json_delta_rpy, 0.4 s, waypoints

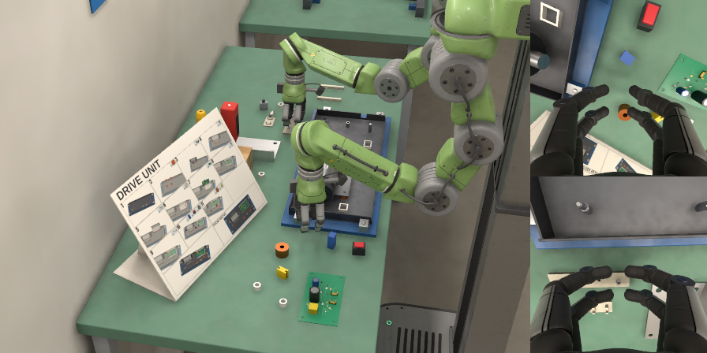R 506 -314 37, 0 1 -100, -1 100 1, 15, tips 18 -15 131, 18 15 131, -18 15 131, -18 -15 131. L 378 192 84, 1 -1 -100, -36 93 -1, 27, tips 18 22 146, 18 -21 146, -18 -22 146, -18 22 146. Base. Camera 179 1515 1246, 18 -77 -61, -98 -21 -2

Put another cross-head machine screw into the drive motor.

{"right": {"position": {"x": -0.1, "y": 0.0, "z": -23.8}, "rotation": {"roll": -0.4, "pitch": -0.3, "yaw": -0.3}, "grip": 0.11, "thumb": {"thumb_x": 0.0, "thumb_y": 0.8, "thumb_z": 0.0}, "index": {"index_x": 0.0, "index_y": -0.6, "index_z": -0.1}, "middle": {"middle_x": 0.0, "middle_y": -0.7, "middle_z": -0.1}, "ring": {"ring_x": 0.0, "ring_y": 0.6, "ring_z": 0.0}}, "left": {"position": {"x": -0.1, "y": 0.2, "z": -0.1}, "thumb": {"thumb_x": 0.0, "thumb_y": -0.8, "thumb_z": -0.4}, "index": {"index_x": 0.0, "index_y": 0.1, "index_z": 0.0}, "middle": {"middle_x": 0.0, "middle_y": -0.2, "middle_z": 0.1}, "ring": {"ring_x": 0.0, "ring_y": -0.1, "ring_z": 0.1}}, "base": {"forward": 0.4, "left": 0.0, "turn_left": 0.0}}
